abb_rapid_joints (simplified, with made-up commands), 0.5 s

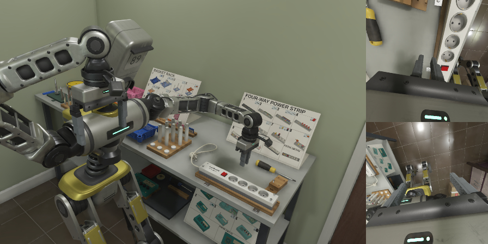R joints 164 40 -115 97 -33 111 -125, 282 -192 471, 0 0 -100, 0 -100 0, 110. L joints 55 75 -50 96 82 -96 10, 412 436 109, 0 -1 -100, -14 -99 1, 19. Torso joints 379. Base. Camera 774 -537 793, -53 72 -45, 79 61 5
T_ROB_R: MoveAbsJ [164.3,40.3,-114.8,96.8,-33.0,111.2,-125.1], v10, fine, tool0;
T_ROB_R: g_MoveTo 110.0;
T_ROB_L: MoveAbsJ [55.0,74.7,-50.4,95.9,82.3,-96.3,9.7], v10, fine, tool0;
T_ROB_L: g_MoveTo 19.0;
Set_torso [378.7];
Set_base [0.0,0.0,0.0];

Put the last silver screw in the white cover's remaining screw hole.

T_ROB_L: MoveAbsJ [68.7,53.3,-52.9,54.2,68.0,-98.0,-12.7], v400, fine, tool0;
Set_base [0.1,0.0,0.0];
